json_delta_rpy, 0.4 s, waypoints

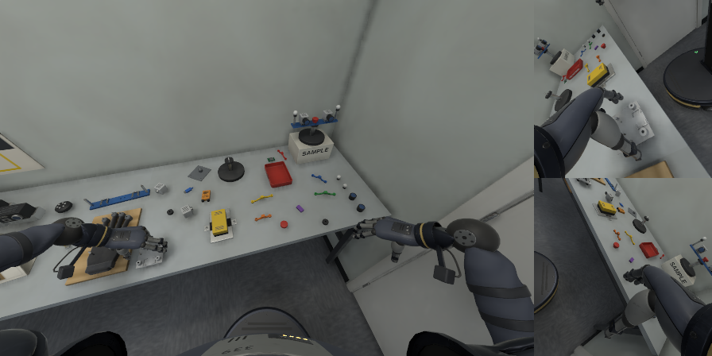R 340 -330 142, 0 0 -100, 64 77 0, 96, tips 15 -12 123, 21 106 124, 4 106 125, -13 107 122, -28 104 102. L 354 424 50, 0 -1 -100, -25 97 -1, 96, tips 15 12 123, 23 -106 124, 6 -106 125, -10 -40 66, -22 -39 60. Base. Head 0 48. Camera 129 0 689, 67 0 -74, 0 -100 0

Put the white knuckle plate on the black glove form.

{"right": {"position": {"x": 0.4, "y": 0.1, "z": -0.2}}, "left": {"position": {"x": -0.7, "y": -0.7, "z": -25.3}, "thumb": {"thumb_x": 0.0, "thumb_y": -0.3, "thumb_z": 0.1}, "index": {"index_x": -0.7, "index_y": -0.1, "index_z": 0.0}, "ring": {"ring_x": 0.6, "ring_y": 0.1, "ring_z": 0.3}, "little": {"little_x": 0.4, "little_y": -0.2, "little_z": 0.3}}}
